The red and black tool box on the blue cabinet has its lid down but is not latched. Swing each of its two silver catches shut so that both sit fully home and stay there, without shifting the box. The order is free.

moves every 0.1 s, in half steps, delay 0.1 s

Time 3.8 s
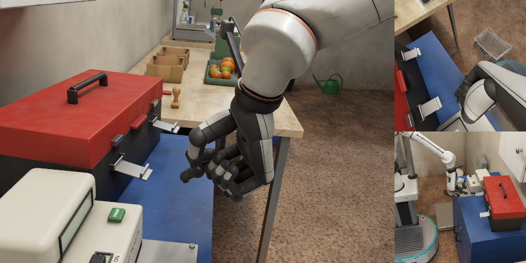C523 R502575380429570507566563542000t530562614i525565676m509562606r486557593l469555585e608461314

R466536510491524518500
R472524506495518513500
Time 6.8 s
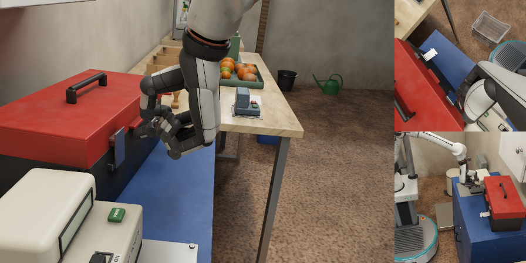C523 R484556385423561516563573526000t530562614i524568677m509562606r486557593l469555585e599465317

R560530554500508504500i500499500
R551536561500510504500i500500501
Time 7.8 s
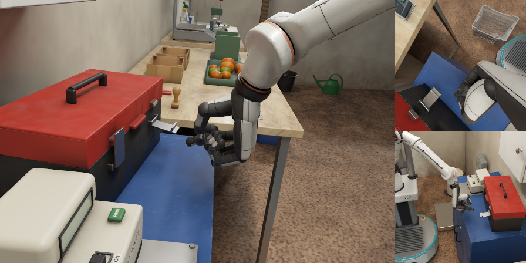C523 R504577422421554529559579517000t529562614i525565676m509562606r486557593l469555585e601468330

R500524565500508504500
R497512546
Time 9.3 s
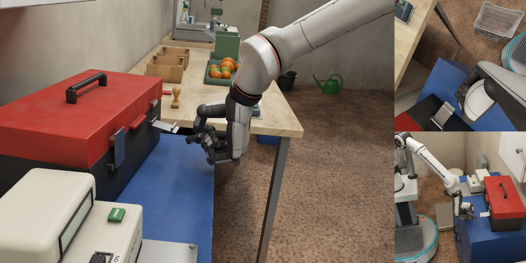C523 R503582436421552533558580514000t529562614i525565676m509562606r486557593l469555585e596474339

R455494504499502502500
R462482504
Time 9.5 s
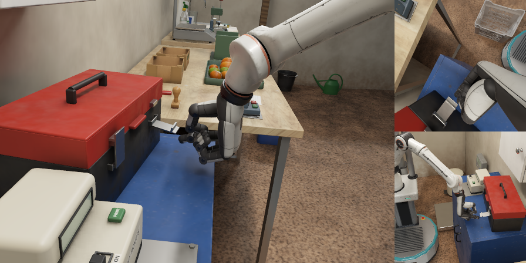C523 R498582437421552533558580514000t529562614i525565676m509562606r486557593l469555585e594476340

R480460501502500501500
R496442499
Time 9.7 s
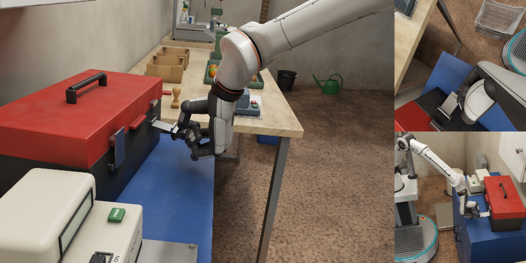C523 R494580437421552534558580513000t529562614i525565676m509562606r486557593l469555585e592478341

R501432498
R496434499i499503501
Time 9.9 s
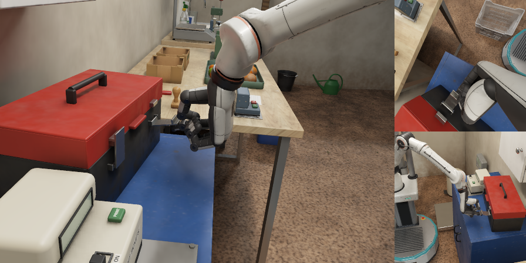C523 R494573437421551534558580514000t529562614i525565676m509562606r486557593l469555585e593477340

R487438501i499504501
R477442504
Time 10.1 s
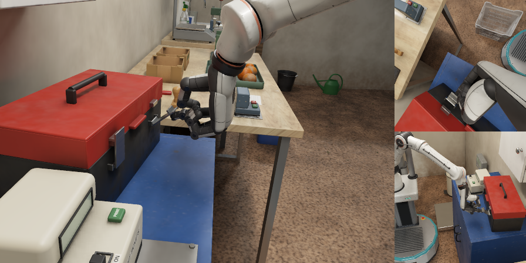C523 R493566437421551534558580514000t529562614i525566676m509562606r486557593l469555585e594475338

R458450507i499504501
R452460507i499505502
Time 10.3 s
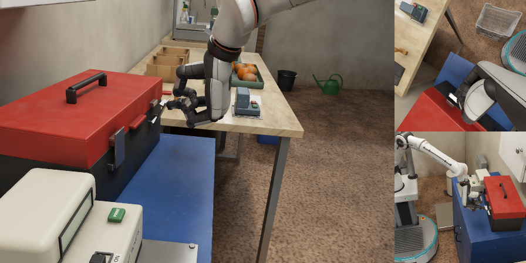C523 R490560438421551534558580514000t529562614i525566676m509562606r486557593l469555585e594475338

R499474497
R559484487i500502501
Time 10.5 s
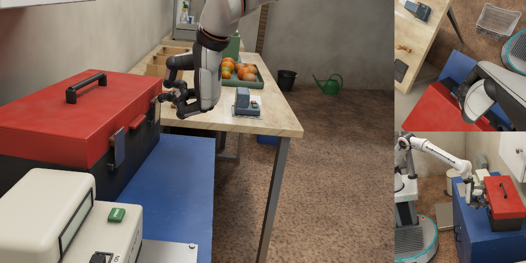C523 R485556439422552534559580514000t529562614i524570677m509562606r486557593l469555585e590478339

R588484484i500499500
R587480483i500498499
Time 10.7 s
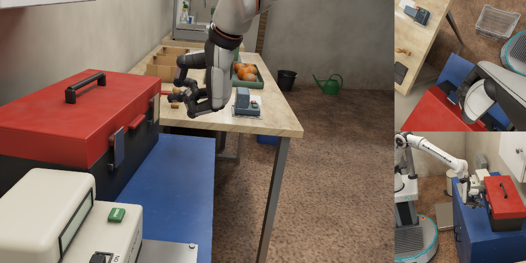C523 R494555437421551534558580514000t530562614i524571678m509562606r486557593l469555585e595474337

R584470484i500498499
R582460483
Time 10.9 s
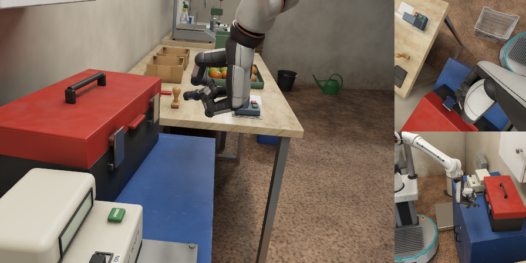C523 R503553435421551534558580514000t530562614i524568677m509562606r486557593l469555585e601469333

R564462487i500499500
R543470489i500500501
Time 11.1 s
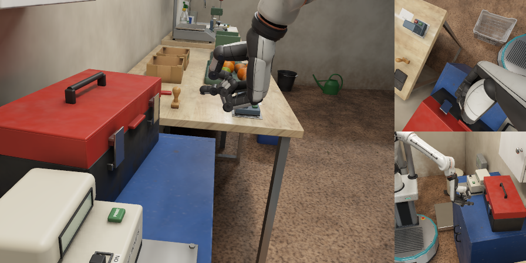C523 R511548434421550534557581514000t530562614i524568677m509562606r486557593l469555585e608465329

R523484496
R509494499
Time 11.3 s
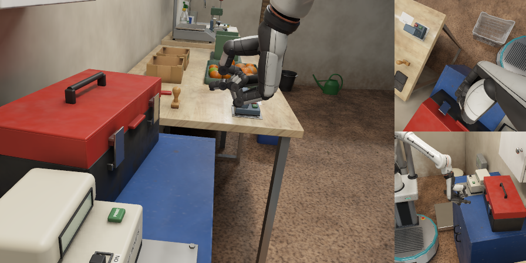C523 R515546433421551534558580514000t530562614i525567677m509562606r486557593l469555585e611463326

hold
hold
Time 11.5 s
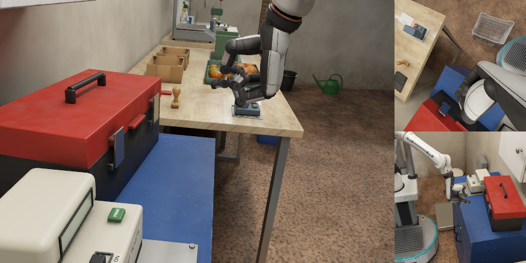C523 R515546433421551534558580514000t530562614i525566676m509562606r486557593l469555585e611463326

hold
Rt500502508i498514504m500499505r500500502
Rt497489541i497537507m499504528r500497518l501498507
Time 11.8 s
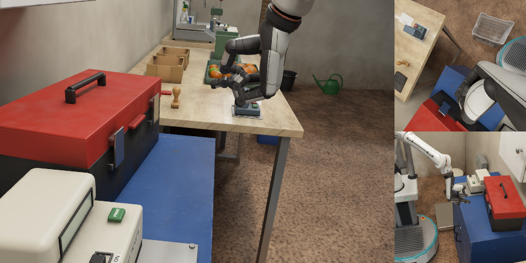C523 R515546433421551534558580514000t530562614i525566676m509562606r486557593l469555585e611463326

Rt493455561i502565504m497534559r498514555l500502537
Rt493429551i505561499m497567563r496565576l496535565
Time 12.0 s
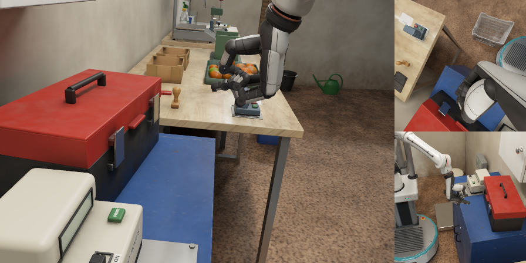C523 R515546433421551534558580514000t529563626i523580680m509561614r486556598l469554586e611463326

Rt495436523i506540496m498580542r497590558l490584555
Rt499463502i505525495r498579523l490584526
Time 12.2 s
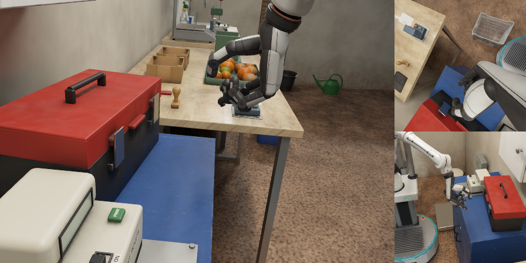C523 R515546433421551534558580514061t523524675i525623683m506591664r484570650l468556624e611463326

Rt499485497m500527501r500531501l497558496
Rr500512498l500521492
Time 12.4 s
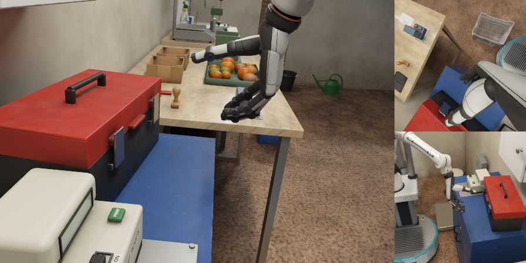C523 R515546433421551534558580514128t522491677i528640680m505641679r482638675l460625654e611463326

Rt500497499i500503499l501508495
hold
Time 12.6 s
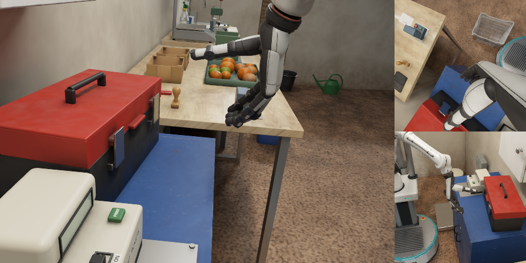C523 R515546433421551534558580514136t521486676i530647677m505648678r482644674l460643648e611463326

Rl500502499
Rr500501500l501499501
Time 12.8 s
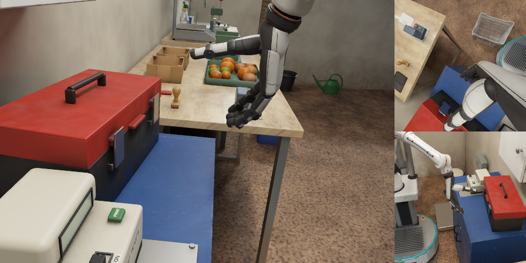C523 R515546433421551534558580514136t521485675i530649677m505649678r482649673l460646646e611463326

hold
Rl501500500
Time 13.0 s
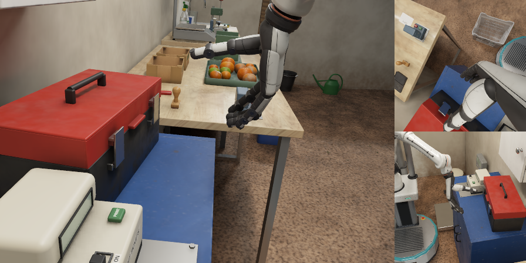C523 R515546433421551534558580514136t522485675i530649677m505649678r482650673l460647646e611463326

Rl500502499
hold
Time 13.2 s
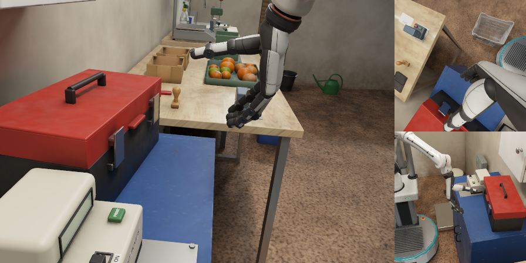C523 R515546433421551534558580514136t522485675i530649677m505649678r482650673l461645647e611463326

hold
hold
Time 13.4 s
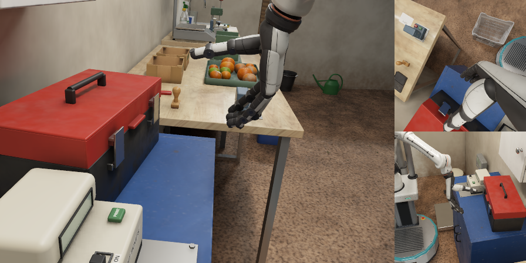C523 R515546433421551534558580514136t522485675i530649677m505649678r482650673l461647646e611463326

hold
hold
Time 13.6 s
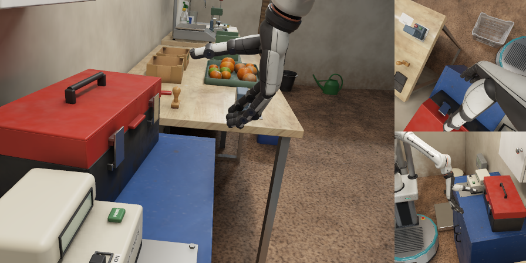C523 R515546433421551534558580514136t522485675i530649677m505649678r482650673l461647646e611463326

hold
hold
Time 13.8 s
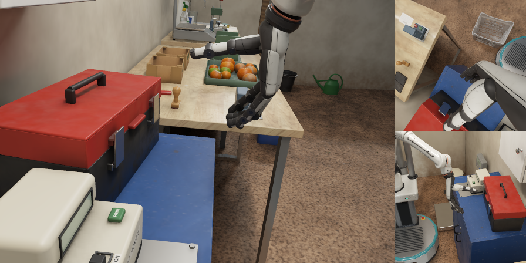C523 R515546433421551534558580514136t522485675i530649677m505649678r482650673l461647646e611463326

done
